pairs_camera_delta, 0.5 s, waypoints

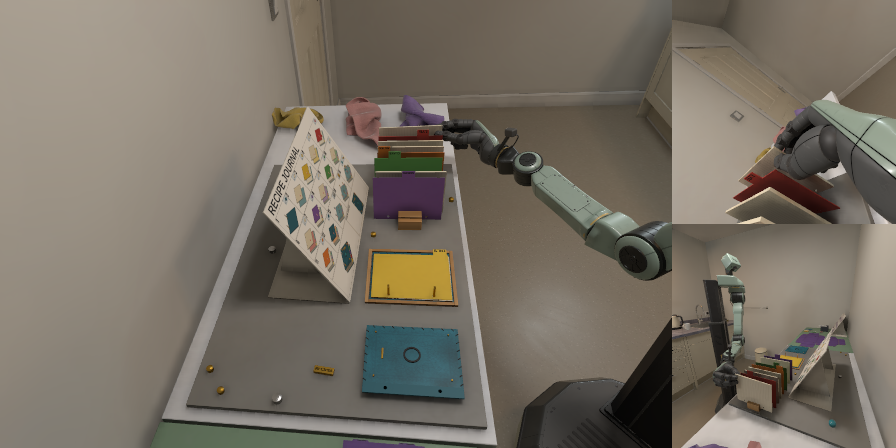R 298 -260 1266, -97 -10 24, 25 -66 71, 0, tips 20 48 148, 31 65 150, 9 65 150, -14 45 71. Base. Camera 817, -8 -74 -67

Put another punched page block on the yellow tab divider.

position x=-10 y=-115 z=-88 rotation rx=+0.3 ry=-1.1 rz=+0.2 thumb thumb_x=+4 thumb_y=+27 thumb_z=-12 index index_x=-3 index_y=-12 index_z=-5 middle middle_x=-2 middle_y=-12 middle_z=-6 ring ring_x=+0 ring_y=+0 ring_z=+1 | base forward=+0 left=+0 turn_left=+0.0
